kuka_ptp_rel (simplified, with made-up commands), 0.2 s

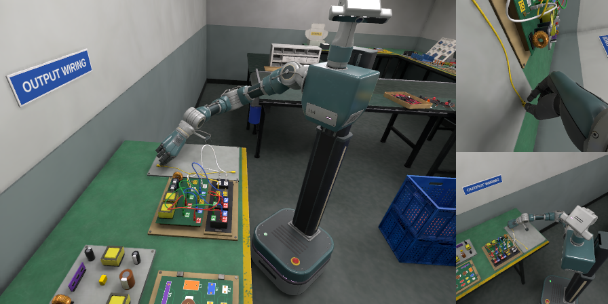R joints 24 55 -28 99 38 -46 -27, 614 -338 835, 45 -46 -77, 71 70 0, 0, tips 15 38 124, 16 56 125, 6 44 74, -10 40 66, -21 39 60. Torso joints 654. Base. Camera 942 457 1425, -55 -64 -54, -78 62 5

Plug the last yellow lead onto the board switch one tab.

PTP_REL {A1 0.45, A2 -0.63, A3 -0.52, A4 -2.08, A5 0.41, A6 1.28, A7 -1.22}
